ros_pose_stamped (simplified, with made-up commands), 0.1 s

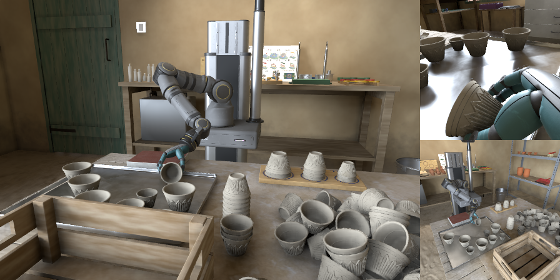R 523 -75 36, 73 20 -65, 27 -96 0, 48, tips 13 7 105, 18 70 105, 3 66 105. Base. Camera 1384 247 379, -95 -21 -25, -22 98 0
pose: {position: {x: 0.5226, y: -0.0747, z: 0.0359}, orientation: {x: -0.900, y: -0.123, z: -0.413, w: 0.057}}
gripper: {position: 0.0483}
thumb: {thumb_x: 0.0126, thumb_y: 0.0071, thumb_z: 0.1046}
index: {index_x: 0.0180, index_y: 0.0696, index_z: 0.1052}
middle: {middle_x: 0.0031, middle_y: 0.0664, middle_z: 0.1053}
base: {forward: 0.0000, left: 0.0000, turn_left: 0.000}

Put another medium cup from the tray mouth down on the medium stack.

pose: {position: {x: 0.5149, y: -0.0390, z: 0.0684}, orientation: {x: -0.913, y: -0.207, z: -0.341, w: 0.081}}
gripper: {position: 0.0335}
thumb: {thumb_x: 0.0138, thumb_y: 0.0209, thumb_z: 0.1035}
index: {index_x: 0.0179, index_y: 0.0597, index_z: 0.1043}
middle: {middle_x: 0.0032, middle_y: 0.0605, middle_z: 0.1043}
